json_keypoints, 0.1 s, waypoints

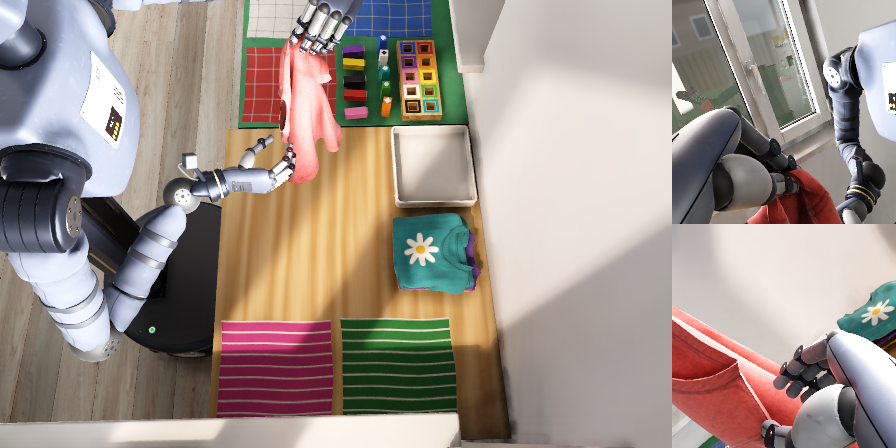R 392 34 1017, 49 86 -14, 87 -50 0, 30, tips 15 25 124, 21 69 125, 4 69 125, -13 70 122, -28 72 109. L 451 93 1264, -54 -35 -77, 26 80 -54, 0, tips 13 -44 125, 23 -52 126, 2 -52 127, -13 -47 122, -28 -49 109. Base. Camera 487 -534 1985, 2 37 -93, 100 -3 1
{"right": {"points": [333.0, -69.0, 1033.7, 370.7, 46.3, 1017.0, 413.6, 21.7, 1016.9], "thumb": [15.1, 24.7, 124.0], "index": [20.8, 69.2, 125.4], "middle": [3.7, 69.1, 125.1], "ring": [-12.7, 69.9, 121.9], "little": [-27.8, 71.8, 109.4]}, "left": {"points": [516.1, 134.8, 1356.2, 453.7, 101.1, 1258.9, 448.5, 85.1, 1269.8], "thumb": [13.5, -43.8, 125.2], "index": [23.0, -51.6, 126.1], "middle": [2.4, -51.9, 127.0], "ring": [-12.6, -46.7, 121.9], "little": [-27.6, -49.2, 109.3]}, "base": [0.0, 0.0, 0.000]}

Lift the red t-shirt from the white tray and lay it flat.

{"right": {"points": [334.8, -53.6, 1034.7, 371.5, 62.2, 1018.5, 414.6, 38.0, 1018.3], "thumb": [15.2, 24.5, 124.1], "middle": [3.7, 69.0, 125.1], "little": [-27.7, 72.0, 109.4]}, "left": {"points": [516.4, 135.9, 1355.6, 454.1, 101.6, 1258.5, 449.0, 85.6, 1269.4], "thumb": [19.7, -79.5, 107.1], "index": [18.4, -30.7, 116.3], "middle": [5.0, -38.6, 119.6], "little": [-27.5, -49.9, 109.3]}, "base": [-0.9, 0.0, 0.000]}
